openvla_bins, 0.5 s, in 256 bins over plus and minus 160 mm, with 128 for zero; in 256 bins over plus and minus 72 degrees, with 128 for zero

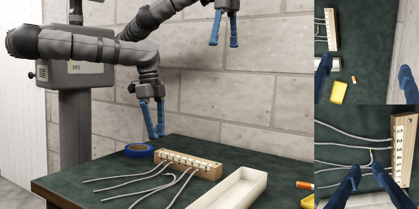R -1 94 907, 14 99 4, 60 -11 79, 20. L 248 -226 1061, -3 99 16, 71 -9 70, 124. Camera 373, 3 -99 -16

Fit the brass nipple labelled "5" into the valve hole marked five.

146 169 128 126 127 126 42 128 128 128 128 128 128 255
